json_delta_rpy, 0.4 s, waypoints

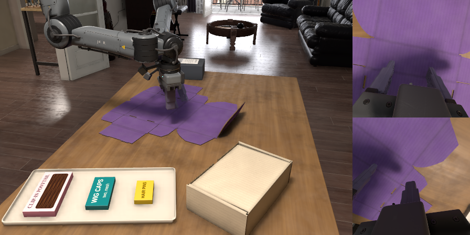R 406 -123 91, 0 0 -100, 74 -67 1, 0. L 368 9 43, 39 0 -92, 1 -100 0, 70. Base. Camera 902 -964 552, -43 77 -46, 87 49 -1

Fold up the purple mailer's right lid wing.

{"right": {"position": {"x": 39.5, "y": -16.6, "z": -9.7}, "rotation": {"roll": 0.1, "pitch": -0.1, "yaw": -20.8}}, "left": {"position": {"x": 88.7, "y": 33.6, "z": -14.0}, "rotation": {"roll": -0.2, "pitch": 2.6, "yaw": -0.5}}}
